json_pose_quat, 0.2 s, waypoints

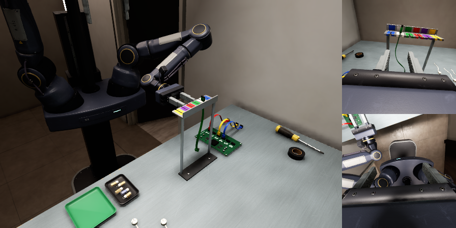R 305 47 498, 0 0 -100, 0 -100 0, 110. L 486 238 213, 98 19 0, 19 -98 1, 42. Camera 1068 -177 617, -73 43 -53, 52 86 -1
{"right": {"position": [0.305, 0.047, 0.498], "rotation": [0.001, 1.000, 0.000, -0.001], "gripper": 0.110}, "left": {"position": [0.486, 0.238, 0.213], "rotation": [0.064, -0.704, -0.068, -0.704], "gripper": 0.042}}

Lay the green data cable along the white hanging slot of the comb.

{"right": {"position": [0.305, 0.047, 0.497], "rotation": [0.000, 1.000, 0.000, 0.000]}, "left": {"position": [0.467, 0.235, 0.215], "rotation": [0.065, -0.704, -0.069, -0.704], "gripper": 0.045}}
